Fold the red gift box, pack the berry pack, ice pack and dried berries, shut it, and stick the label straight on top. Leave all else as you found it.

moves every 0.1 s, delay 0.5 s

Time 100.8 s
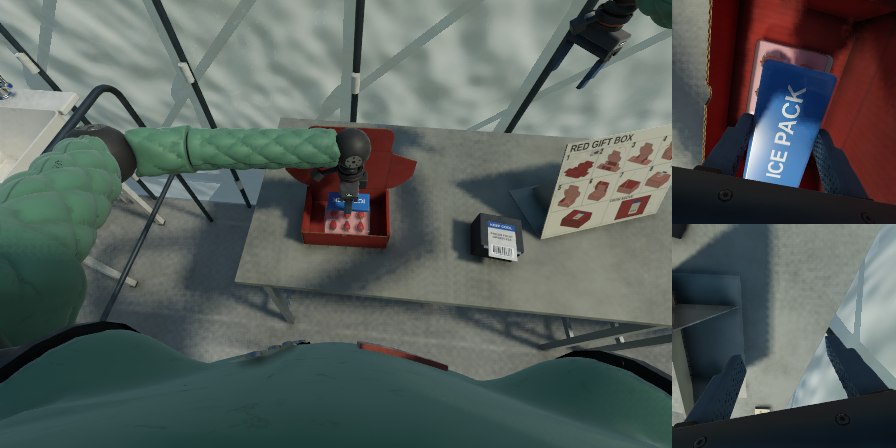C561 R652623430500600500452500588077e671556303 L508678367500600500507500600058e384606345 E503560

R497497499 L498498498
hold
hold
hold
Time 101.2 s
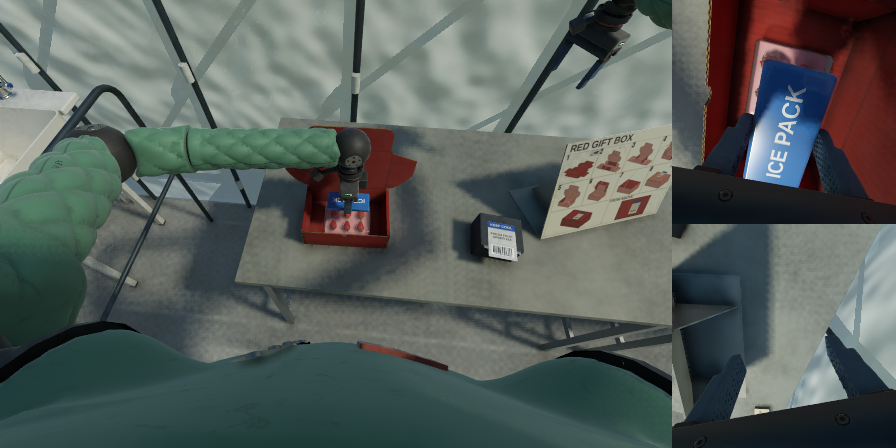C561 R652623430500600500452500588077e671556303 L508678367500600500507500600058e384606345 E503560

L499513499
L499528498
L499536498
L499535499
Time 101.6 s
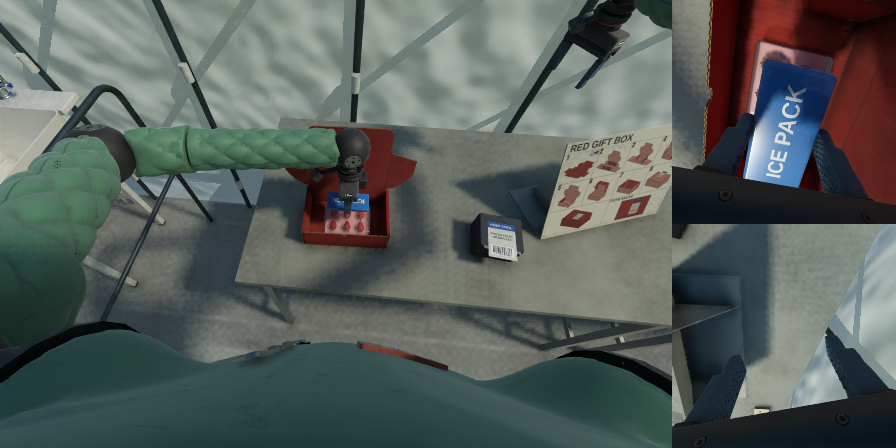C561 R652623430500600500452500588077e671556303 L507678367500600500507500600058e383606344 E503560

L499528499e510510498
L499520498500500500520e509507499
L499509500
R499498498 L499502499
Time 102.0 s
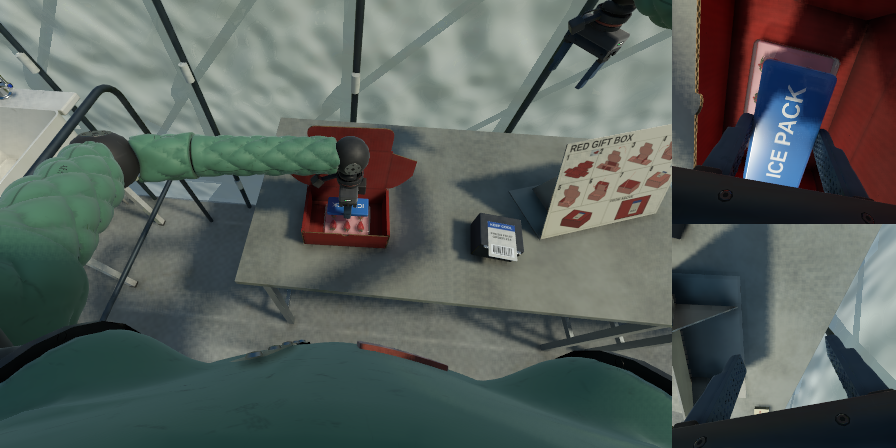C561 R652623430500600500452500588077e671556303 L507686367500600500507500600058e384609343 E503560

hold
hold
hold
R498499499500498500500 L499496499
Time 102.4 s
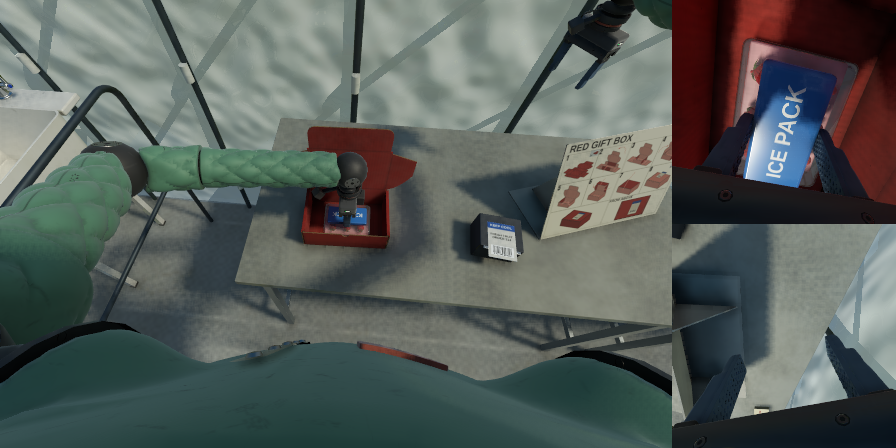C561 R652623430500600500452500588077e671557303 L507697367500600500507500600058e386614341 E503560

R493506502500487500500 L499482498
R488513505500475500500 L496467497
R484520507500465500500e483511523 L484459494
R482522508500460500500e482511523 L469461491
R481523508501458500500e482513522 L456467490
